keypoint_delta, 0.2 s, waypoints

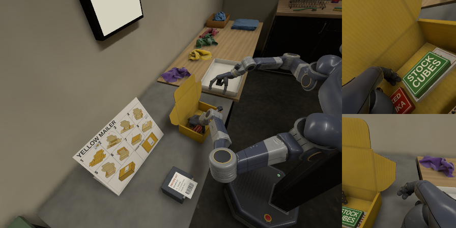R 252 687 847, -36 83 -42, -76 0 65, 84, tips 15 -3 124, 24 96 125, 7 96 125, -10 40 66, -22 39 59. L 102 818 645, 1 100 3, 68 2 -74, 85, tips 14 5 124, 24 -95 126, 6 -95 124, -10 -41 62, -22 -39 56. Base. Camera 834, -6 72 69, 100 8 0

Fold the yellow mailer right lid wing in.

R473506514491492494501497492t499501500i500500500m500500500l500500500 L501513499499498502504501494t501496501i500500500m500499501r500500502l500500501 B500500500
